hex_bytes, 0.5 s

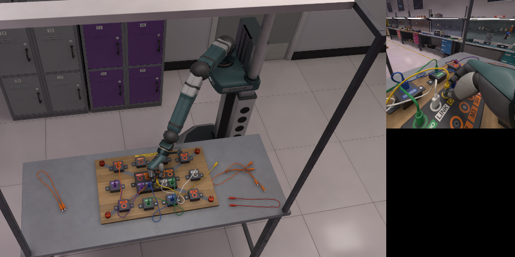R -5 1779 1108, 16 79 -59, -86 -18 -48, 0, tips 14 36 124, 17 58 125, 7 45 63. Base. Camera 1846, 8 77 63, 100 -10 0

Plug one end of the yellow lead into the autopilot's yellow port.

7F27F7810800800800FFF800800800800800800800800800800800800
